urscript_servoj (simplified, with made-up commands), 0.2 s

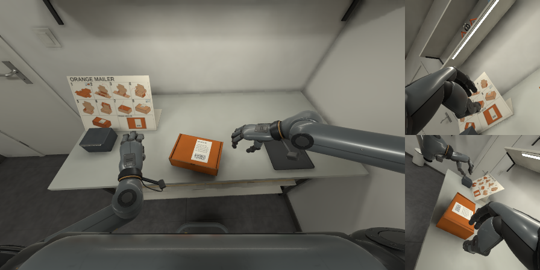R joints 25 98 -39 142 99 -28 -21, 419 -160 989, 7 15 -99, 40 90 17, 39, tips 16 19 124, 26 74 125, 6 74 125, -15 75 121. L joints -22 63 -39 136 -70 -68 101, 423 241 1010, 77 25 -59, -59 -7 -80, 23, tips 17 -27 124, 25 -67 125, 6 -67 125, -14 -67 121. Torso joints 697. Base. Head 0 52. Camera 125 0 1444, 62 0 -79, 0 -100 0
right: servoj([0.4332, 1.7146, -0.6872, 2.4860, 1.7276, -0.4912, -0.3697])
right: rq_move(152)
right: set_thumb([0.016, 0.019, 0.124])
right: set_index([0.026, 0.074, 0.125])
right: set_middle([0.006, 0.074, 0.125])
right: set_ring([-0.015, 0.075, 0.121])
left: servoj([-0.3852, 1.0928, -0.6741, 2.3753, -1.2285, -1.1944, 1.7674])
left: rq_move(193)
left: set_thumb([0.017, -0.027, 0.124])
left: set_index([0.025, -0.067, 0.125])
left: set_middle([0.006, -0.067, 0.125])
left: set_ring([-0.014, -0.067, 0.121])
set_torso([0.697])
set_base([0.000, 0.000, 0.0000])
set_head([-0.0012, 0.9079])

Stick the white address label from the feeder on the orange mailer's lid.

right: servoj([0.4273, 1.7252, -0.6768, 2.4755, 1.7841, -0.4908, -0.4187])
right: rq_move(148)
right: set_thumb([0.016, 0.018, 0.124])
right: set_index([0.026, 0.075, 0.125])
right: set_middle([0.006, 0.075, 0.125])
left: servoj([-0.3848, 1.0923, -0.6740, 2.3741, -1.2276, -1.1942, 1.7675])
left: set_index([0.025, -0.066, 0.125])
left: set_middle([0.006, -0.066, 0.125])
left: set_ring([-0.014, -0.066, 0.121])
set_base([0.000, 0.000, 0.0004])
set_head([-0.0019, 0.9069])
